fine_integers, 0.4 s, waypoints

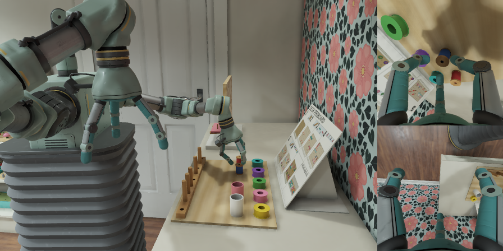R 304 -411 351, 0 0 -100, 57 82 0, 142, tips 0 -82 147, 71 41 147, -71 41 147. L 599 173 70, 29 -3 -96, -95 11 -30, 48, tips 0 32 146, 28 -16 147, -27 -16 147. Base. Camera 470 -952 530, -6 96 -26, 100 5 -5
30421,-41053,35072,-9394,-29950,-34,14210,0,-8186,14666,7072,4083,14673,-7073,4081,14673,59900,17257,7045,-19417,21812,-3259,4767,0,3210,14647,2785,-1574,14664,-2711,-1587,14660,0,0,0

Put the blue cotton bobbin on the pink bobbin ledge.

30408,-41026,35086,-9395,-29955,-12,14210,0,-8180,14669,7067,4080,14675,-7068,4078,14675,59908,17316,3801,-19420,21825,-3263,4815,0,3154,14686,2817,-1584,14672,-2738,-1609,14668,-1,4,0
